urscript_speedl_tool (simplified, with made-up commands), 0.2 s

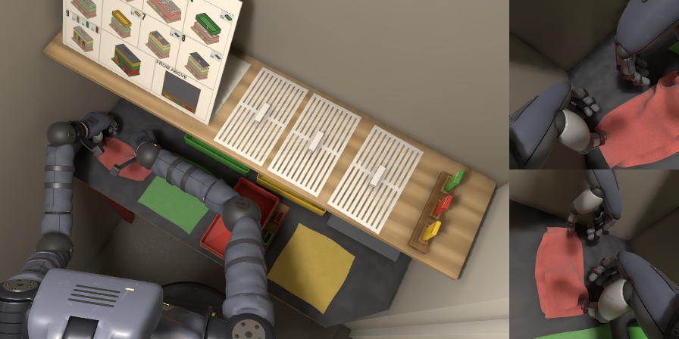R -316 1341 542, 0 100 0, -49 0 87, 35, tips 15 22 125, 21 72 125, 4 72 125, -12 72 122, -28 74 109. L -431 1341 600, 0 100 -1, -50 -1 -87, 34, tips 15 -22 124, 21 -72 126, 4 -71 125, -13 -72 122, -28 -74 109. Base. Camera 2115, 2 94 35, 100 -3 0

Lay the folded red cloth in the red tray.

right: speedl(in_tool([0.002, -0.003, 0.000, 0.00, 0.00, -0.13]), a=5)
right: rq_move(162)
right: set_thumb([0.000, 0.000, 0.000])
right: set_index([0.000, 0.000, 0.000])
right: set_middle([0.000, 0.000, 0.000])
right: set_ring([0.000, 0.000, 0.000])
right: set_little([0.000, 0.000, 0.000])
left: speedl(in_tool([0.002, -0.006, 0.002, 0.00, 0.00, 0.00]), a=5)
left: rq_move(161)
left: set_thumb([0.000, 0.000, 0.000])
left: set_index([0.000, 0.000, 0.000])
left: set_middle([0.000, 0.000, 0.000])
left: set_ring([0.000, 0.000, 0.000])
left: set_little([0.000, 0.000, 0.000])
set_base([0.000, 0.000, 0.00])
